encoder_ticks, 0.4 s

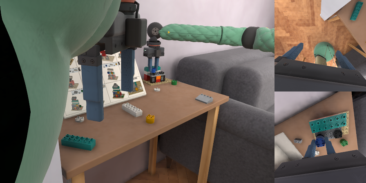R joints 88 46 -86 85 -91 92 -124, 892 -313 826, 0 0 -100, -29 -96 0, 30. L joints 82 93 -54 141 112 -106 76, 406 434 995, 0 0 -100, 41 -91 0, 110. Torso joints 478. Base. Camera 177 645 1113, 62 -71 -34, -75 -66 3
3054,2567,1067,3016,1008,3096,643,30,2978,3102,1435,3652,3327,836,2910,110,478,0,0,2048

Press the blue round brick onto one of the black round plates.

3048,2564,1065,3010,1007,3094,639,0,2978,3102,1435,3652,3327,836,2910,110,478,0,0,2048
